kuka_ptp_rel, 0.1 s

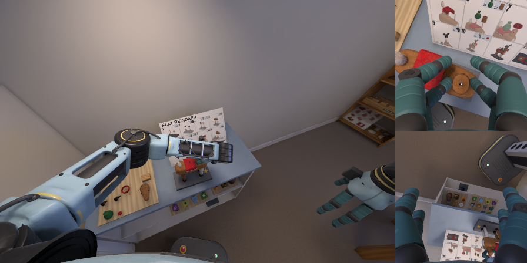R joints 121 108 -115 136 -92 100 75, 303 -381 377, 0 1 -100, -71 71 1, 112, tips 19 -66 131, 19 66 131, -19 66 131, -19 -66 131. L joints 69 5 -102 78 41 -96 -143, 507 53 213, 42 45 -79, 73 -69 -1, 24, tips 19 20 131, 19 -21 131, -19 -20 131, -19 20 131. Torso joints 859. Base. Camera 132 9 798, 67 10 -73, 14 -99 0

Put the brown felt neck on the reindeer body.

L: GRIP(34.9)
L: SET_thumb({thumb_x 0.0, thumb_y 5.0, thumb_z 0.0})
L: SET_index({index_x 0.0, index_y -5.0, index_z 0.0})
L: SET_middle({middle_x 0.0, middle_y -6.3, middle_z 0.2})
L: SET_ring({ring_x 0.0, ring_y 5.9, ring_z 1.0})
